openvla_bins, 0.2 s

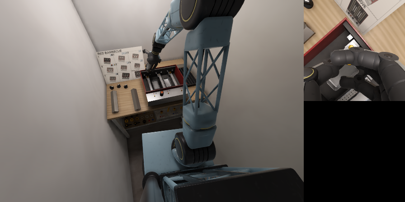R -18 -295 923, -24 39 89, 49 -74 46, 14, tips 0 -30 176, 30 -23 134, 0 7 175, -30 -16 151. Base. Camera 794, 0 -54 -84

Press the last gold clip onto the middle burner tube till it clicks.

162 121 138 138 142 183 0 128 128 128 128 128 128 128 128 128 128 128 128 128 128 128
